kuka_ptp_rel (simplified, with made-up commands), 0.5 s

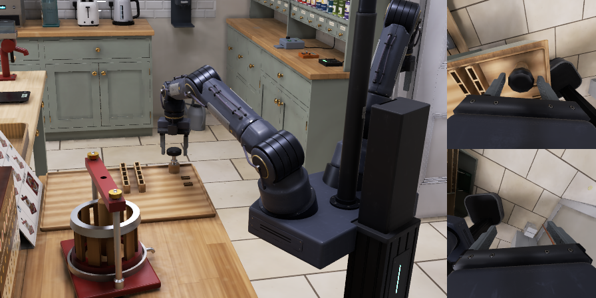R joints 51 -5 -13 90 -10 76 -63, 183 -568 1166, 0 0 -100, 0 -100 0, 110. L joints -10 71 5 44 -26 72 -26, 653 78 945, 0 0 -100, -74 -68 0, 68. Torso joints 589. Base. Camera -883 1291 1704, 68 -64 -36, -68 -73 3

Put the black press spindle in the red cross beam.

L: PTP_REL {A1 -0.05, A2 0.11, A3 -0.03, A4 -0.25, A5 0.01, A6 0.26, A7 -0.04}
L: GRIP(42.9)
